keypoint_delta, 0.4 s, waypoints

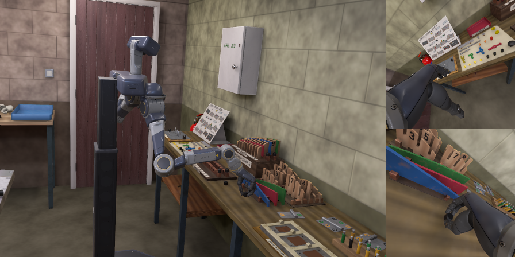R 304 660 1609, 0 100 0, 100 0 7, 13, tips 15 32 124, 24 60 125, 6 60 125, -10 41 57, -21 40 52. L -312 421 2518, -1 100 0, -83 -1 -56, 96, tips 15 12 123, 21 -106 124, 4 -106 125, -13 -107 122, -28 -104 102. Base. Camera 710, 2 22 98, 100 -7 0

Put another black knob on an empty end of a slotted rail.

R474464579513499498486499499t501517494i498491497m499492496r499501499l500501499 L500500500 B500500500
